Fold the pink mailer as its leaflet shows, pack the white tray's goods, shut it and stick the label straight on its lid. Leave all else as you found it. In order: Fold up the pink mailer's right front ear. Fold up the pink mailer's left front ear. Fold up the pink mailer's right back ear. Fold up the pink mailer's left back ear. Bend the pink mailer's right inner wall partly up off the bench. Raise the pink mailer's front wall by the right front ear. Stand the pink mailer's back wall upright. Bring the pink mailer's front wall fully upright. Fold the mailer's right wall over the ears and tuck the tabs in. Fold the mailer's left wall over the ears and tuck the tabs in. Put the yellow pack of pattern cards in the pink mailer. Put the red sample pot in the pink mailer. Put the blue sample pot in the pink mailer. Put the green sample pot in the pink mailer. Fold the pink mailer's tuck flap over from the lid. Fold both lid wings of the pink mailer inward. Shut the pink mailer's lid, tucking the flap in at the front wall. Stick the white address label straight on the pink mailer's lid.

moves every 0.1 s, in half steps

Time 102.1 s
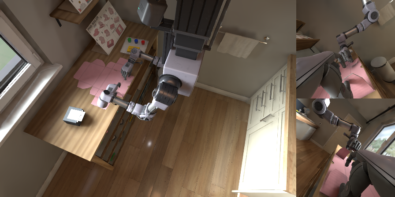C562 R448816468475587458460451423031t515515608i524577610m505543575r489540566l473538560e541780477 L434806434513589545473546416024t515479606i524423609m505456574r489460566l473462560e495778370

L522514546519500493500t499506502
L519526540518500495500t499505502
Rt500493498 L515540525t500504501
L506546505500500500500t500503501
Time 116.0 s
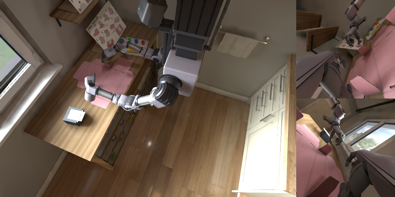C562 R402796500440579489444448435030t515515608i524577610m505543575r489540566l473538560e516768489 L381797449465579550493552415030t516485609i524423609m505456574r489460566l473462560e470764381

hold
hold
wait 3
L499500502
hold
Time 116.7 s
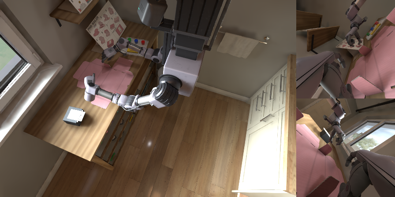C562 R402796500440579489444448435030t515515608i524577610m505543575r489540566l473538560e516768489 L381796449465579550493552415030t516485608i524423609m505456574r489460566l473462560e470763381

L499500502
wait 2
Li500499500
Lt499504504i501492503m500499505r500500501
Lt499517512i502479504m500487525r500499513l500501506
Lt499532511i504458500m500452540r499475541l499492529
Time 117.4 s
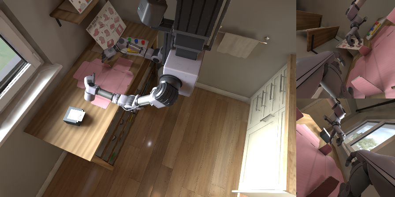C562 R402796500440579489444448435030t515515608i524577610m505543575r489540566l473538560e516768489 L381796449465579550493552415051t515495618i525408614m505450591r489460575l473463564e470763381

Lt500542498i504460494m500427529r494429542l492457544
Lt501536487i503469490m500431507r492412519l483416517
Lm500459493r494439498l484425495
Lm500481493r497471488
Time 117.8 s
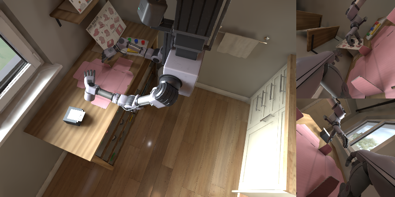C562 R402796500440579489444448435030t515515608i524577610m505543575r489540566l473538560e516768489 L381796449465579550493552415096t517520618i529370605m505376610r482377608l458388595e470763381

Li500498499m500490495r499490494l498490490
Lt498514490l499495493
Ll499496495
Lt499502497r500499499l499497496
